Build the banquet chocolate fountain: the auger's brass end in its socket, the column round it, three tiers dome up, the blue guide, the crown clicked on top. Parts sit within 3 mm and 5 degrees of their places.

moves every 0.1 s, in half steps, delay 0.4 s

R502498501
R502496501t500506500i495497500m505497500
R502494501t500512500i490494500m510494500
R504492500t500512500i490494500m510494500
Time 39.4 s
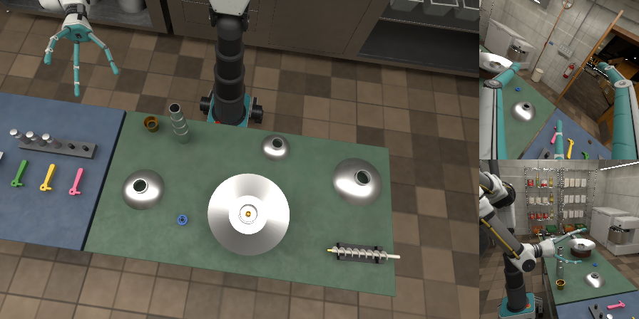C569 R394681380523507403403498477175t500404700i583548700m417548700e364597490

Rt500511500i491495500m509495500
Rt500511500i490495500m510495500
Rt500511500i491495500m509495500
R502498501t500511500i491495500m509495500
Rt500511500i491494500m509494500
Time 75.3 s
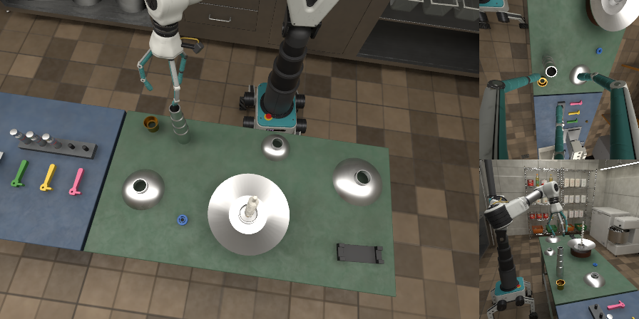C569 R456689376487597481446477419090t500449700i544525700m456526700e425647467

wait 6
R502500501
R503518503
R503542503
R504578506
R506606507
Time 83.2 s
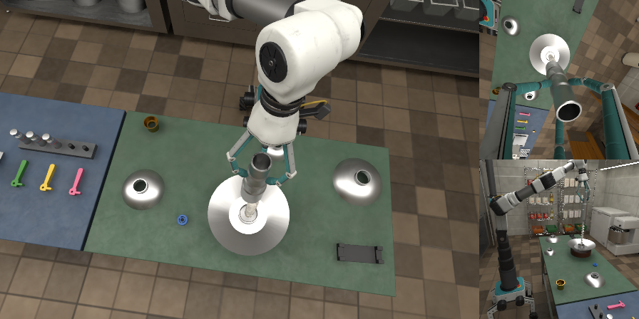C569 R519641297495598482474481405040t500477699i524514699m477514699e491606391

hold
hold
hold
Ri469485488
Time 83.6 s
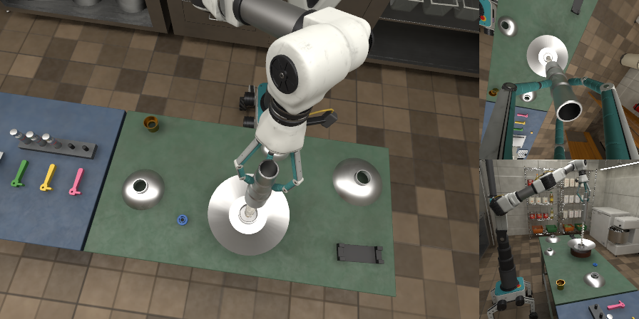C569 R521643295495598481475480405040t500477699i524514699m477514699e494607389

R505494509
hold
hold
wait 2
R503514508
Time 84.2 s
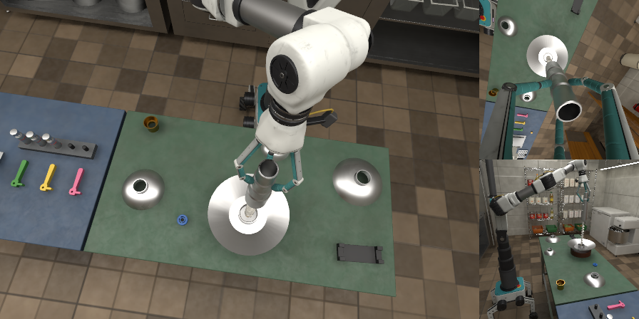C569 R521643295495598481475480405040t500477699i524514699m477514699e494607389

R503534510
R502554512
R502560512
R503558510
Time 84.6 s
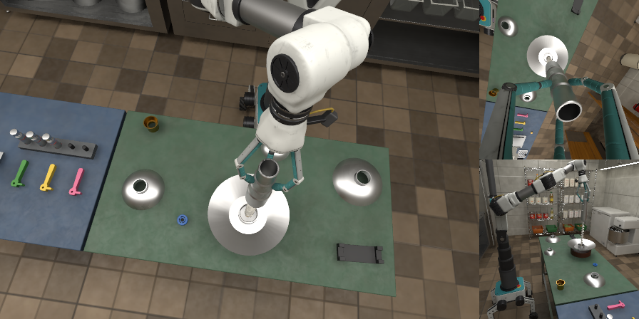C569 R521643296495598481475480405040t500477699i524514699m477514699e493607389

R505552509e475526498
R504550506e479524498
R504554506e479526498
R502568505e475534498
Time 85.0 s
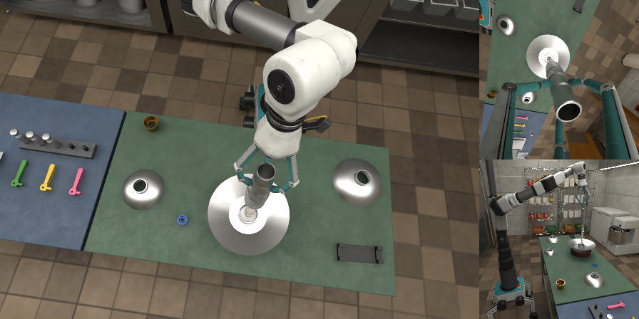C569 R521651296495598481474480405040t500477699i524514699m477514699e488611390

R502582505t500519494m531486488e474540496
R503592503e470548499
R503600503e474550496
R503610503e474558496
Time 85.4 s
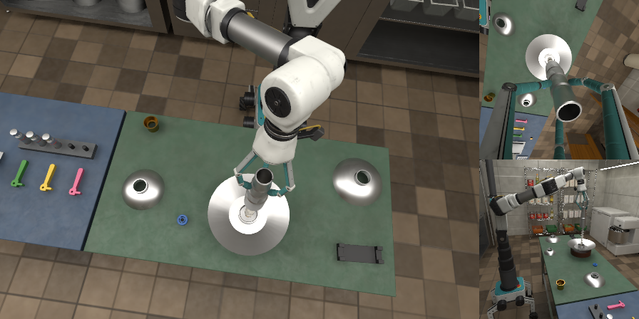C569 R521662297495598481474480405040t500477699i524514699m477514699e483615390

R503618503e476558496
R503622503e477560497
R502618505e483556495
R502598505e486550497
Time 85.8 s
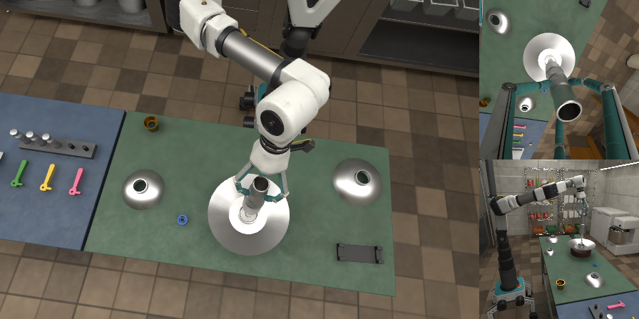C569 R521677297495598481474480405040t500477699i524514699m477514699e479622389

R502576505e490540498
R504556506e495534496
R505546504e496524498
R503540503
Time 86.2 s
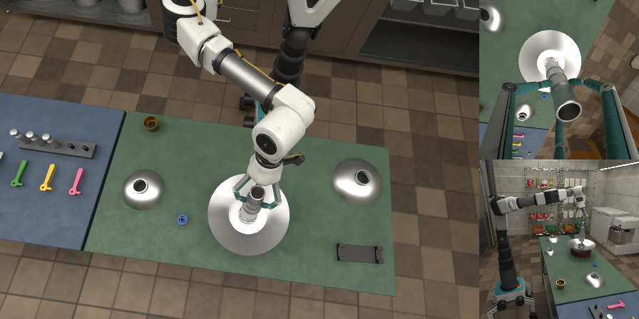C569 R521695297495598481475480405040t500477699i524514699m477514699e475630389

R503538503
R503526503
hold
hold
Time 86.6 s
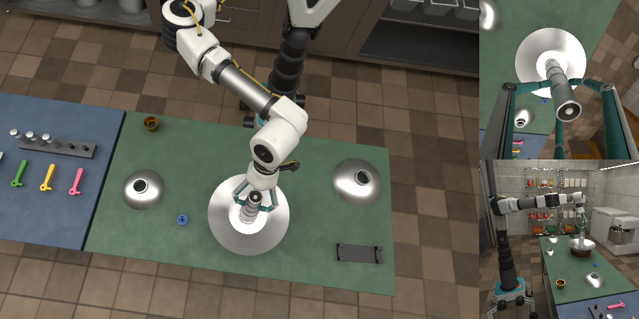C569 R521708297495598481475480405040t500477699i524514699m477514699e474636388

Rt500518495
hold
hold
R501498503t500509498i484492495m516493495
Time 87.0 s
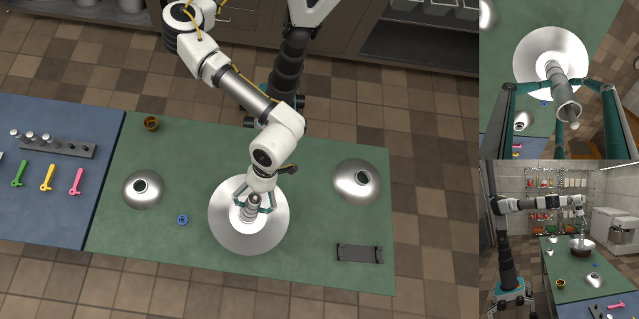C569 R521713297495598481475480405040t500477698i524515699m477514699e474638388

Rt500500499i500500501m500500501
R503496503t500499500i501500500m499500500
R503496503t500498500i501500500m499500500
Rt500498500i501500499m499501499
Rt500497500i502501499m499501499
Rt500490501i507504500m493504500
Rt500485501i511506500m489506500
Rt500487500
Rt500493500m495502500
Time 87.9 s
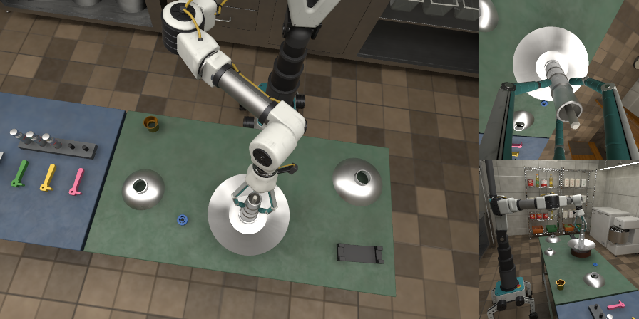C569 R521713297495598481475480405045t500474699i526516700m474516700e474638388

hold
hold
R500498500
hold
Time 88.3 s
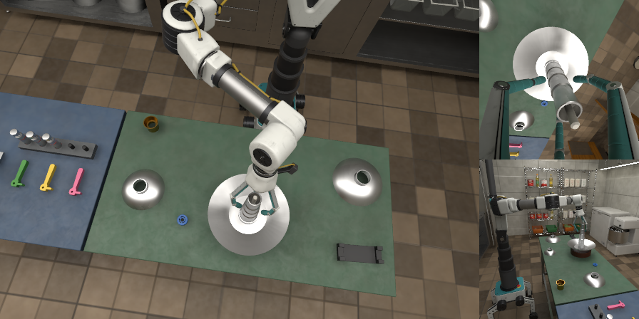C569 R521712297495598481475480405070t500459699i536521699m464522699e474638388

hold
hold
hold
R506486518
R512472535
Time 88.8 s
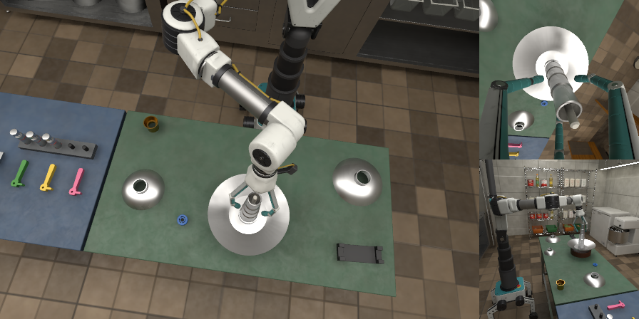C569 R521713297495598481475480405074t500457699i538522699m463522699e474639388

R520452558
R528442574498498499500t500499500m499500500
R554456580491492501500e464474529
R579480576483484499500
R605514565478476502500
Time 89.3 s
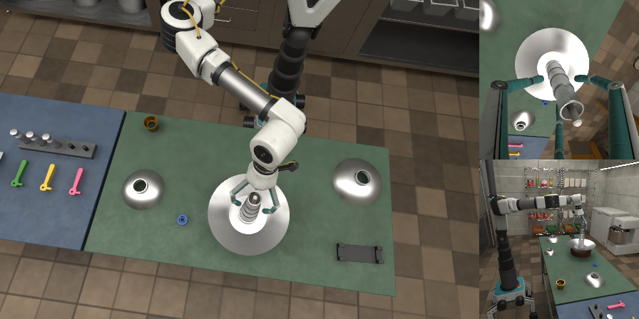C569 R521711299495598480475480405074t500457699i538522699m463522699e473638389

R621538554474470500500
R629554544474468500500
R632560541477466499500
R635560540478466500500e535538473
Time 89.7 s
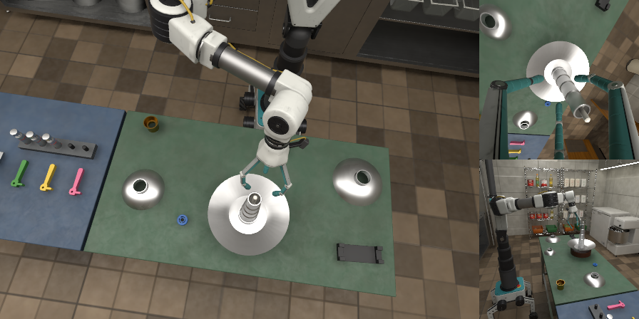C569 R528705309495597476478476406075t500456699i538522699m462522699e467634393

R635560540483464499500e543536470
R633560539487464501500e556536464
R632560537491466501500e565538462
R633560535493466501500e572540462
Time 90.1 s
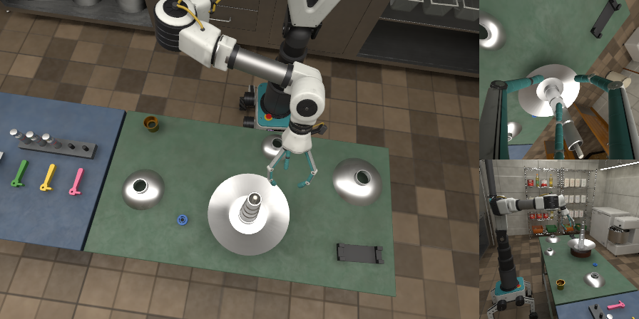C569 R550713317501592461495461408075t500456699i538522699m462522699e469638391

R633558533497466503500e580536463
R633558535500466504500e585534466
R633560535505466504500e591532468
R632560532507466505500e601530470
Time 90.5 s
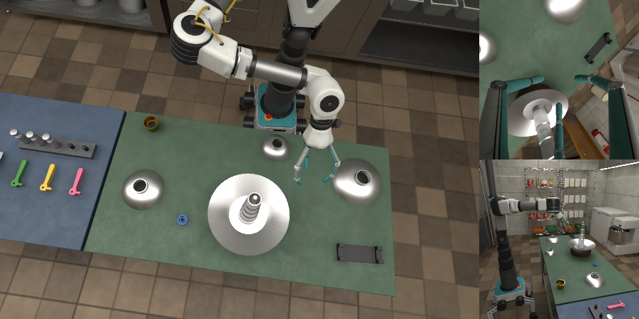C569 R568721321507589456511455411075t500456699i538522699m462522699e478644385

R632560532510466506500e606528474
R632556530514466508500e619526478
R632556530516466509500e623526483
R631554528520466510500
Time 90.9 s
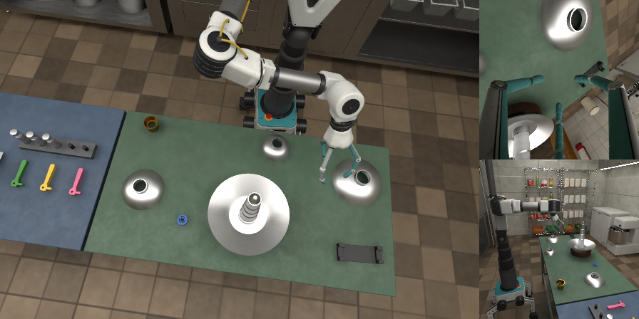C569 R589731327513589457528455415075t500456699i538522699m462522699e492649379

R623550527520468510500
R603542523518474509500
R579532519515480506500
R547518513
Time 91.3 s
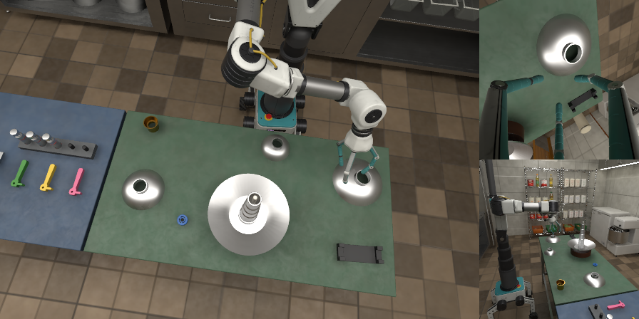C569 R610741332517593467545463419075t500456699i538522699m462522699e511653375

R523508507
hold
hold
hold
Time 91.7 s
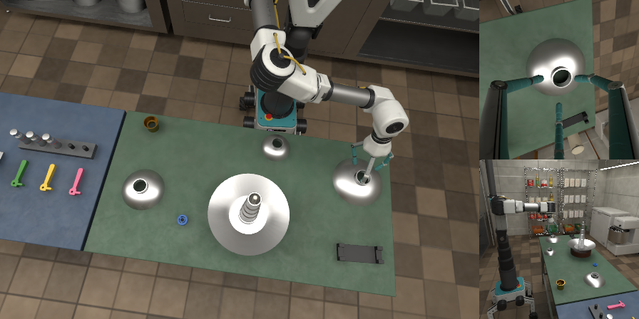C569 R628749337515597480560475424075t500456699i538522699m462522699e530657375

hold
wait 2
R500498500
hold
hold
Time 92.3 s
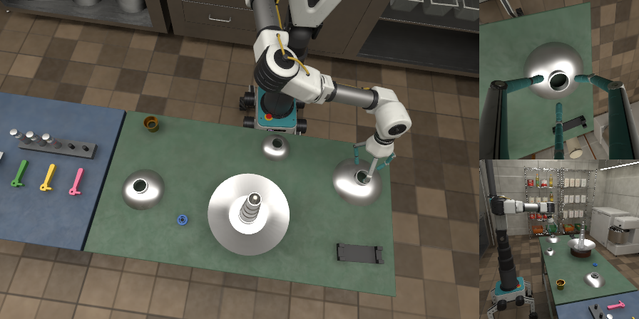C569 R630750337516597481561475425075t500456699i538522699m462522699e532658376

R503512499
R503528497
R504546495499500502500e516524504
R504554495e522528505
R504552495
R503546497t500503500i498499500m502499500
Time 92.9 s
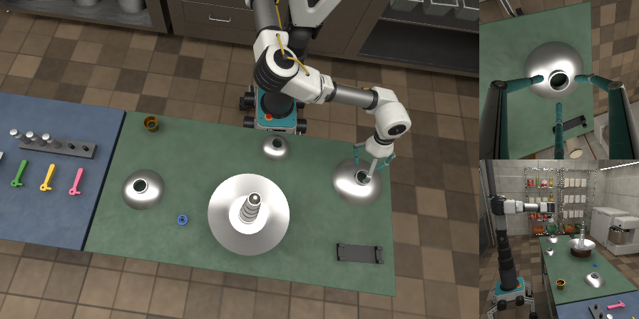C569 R630750337516597481561475425075t500456699i538522699m462522699e532659376

R503532497t500505500i496497500m504498500
Rt500505500m504498500
R502508501t500505500i496498500m504498500
Rt500505500i496498500m504498500
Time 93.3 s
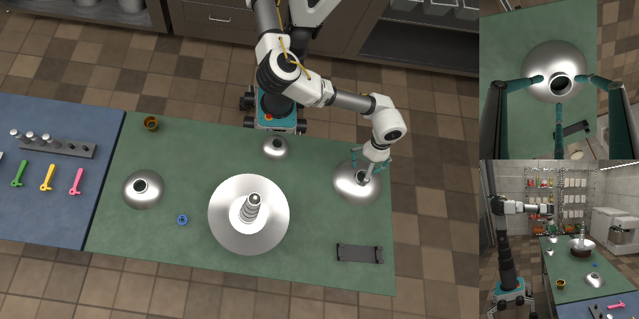C569 R630757336515597481561476425075t500456699i538522699m462522699e535663376

Rt500505500i500501500m504498500
Rt500505500m504498500
Rt500505500m499500500
Rt500505500m499500500
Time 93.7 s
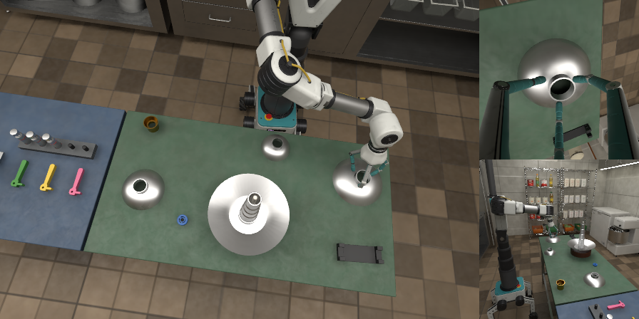C569 R631762335515597481561476425065t500462699i534519699m466520699e536665377

Rt500505500
Rt500505500
Rt500505500
Rt500505500
Rt500503499i496497499m505497499
Rt500509497i485491497m514492497
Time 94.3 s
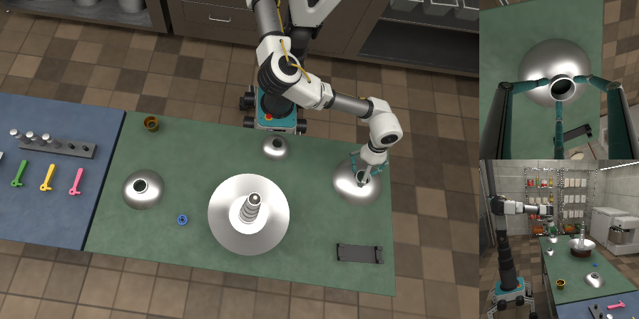C569 R630762335515597481561476425060t500469699i535521699m468519700e536665377

Rt500516495i476485494m523487494
Rt500518495i474484493m525486493
Rm525487493
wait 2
R502488501i475485493
R502474501
R502446501
R502418501
R496388500e482436491
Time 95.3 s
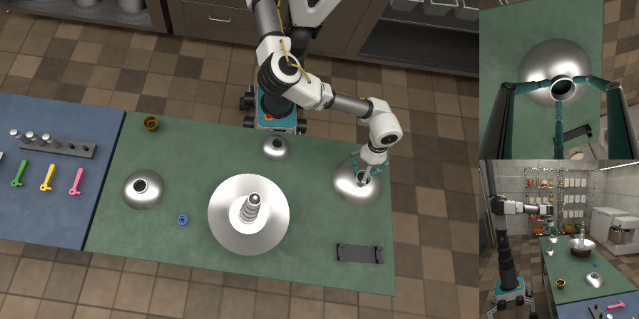C569 R630762335515597481561476425053t500475698i533519699m470517699e536665377

R486370498500502500500i474487493m524488493e476424490
R471360492500504500500e460420492
R455360488500506500500e450420495
R434368482502508501500e436428498
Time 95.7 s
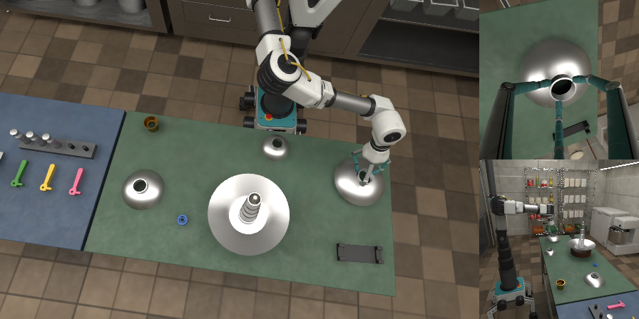C569 R631758335515597481561476425053t500475698i534519699m470517699e535662376

R419376476502510501500e428432501
R408384471502510501500e422436505
R403390469500512500500
R398394469500512500500
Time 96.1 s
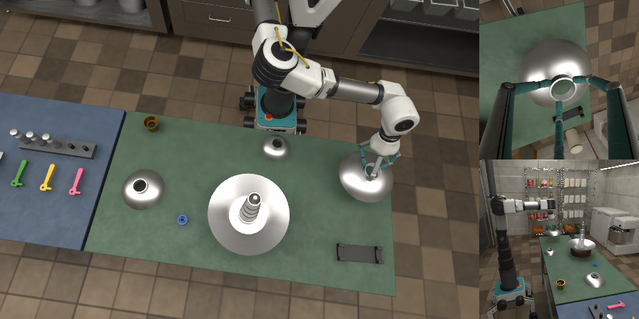C569 R627736334515597480560475424053t500475698i533519699m470517699e529650375

R396396468500512500500
R394398468499512502500
R394400468499512502500e428450522
R393402467499514502500t500516495i474486493m525488493
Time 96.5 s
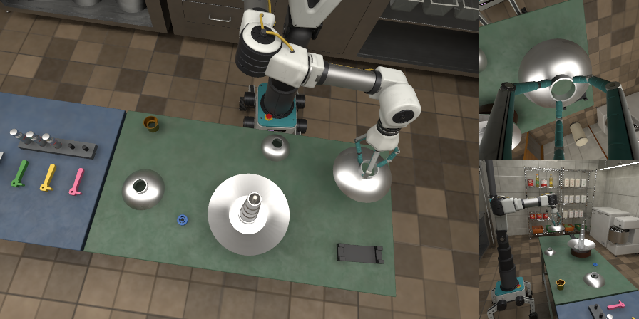C569 R613718329514597480556476421053t500475698i533519699m470517699e517639375

R391404466500514500500
R389408465500514500500
R387410465502514501500
R386412462500514500500e443468529
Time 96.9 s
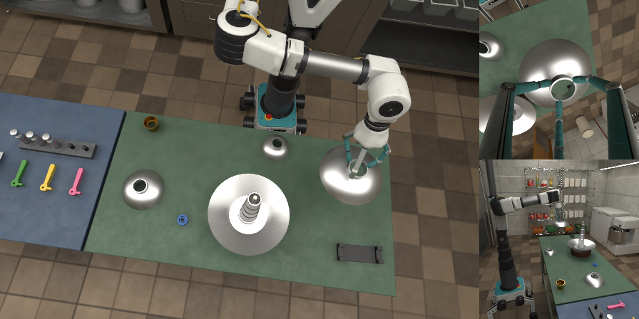C569 R596702323513597479550475417053t500475698i533519699m470517699e504632378

R383416463500514500500e445472529
R380420462499514502500e449474529
R377428463499514502500e452480528
R374436459499514502500e454486527
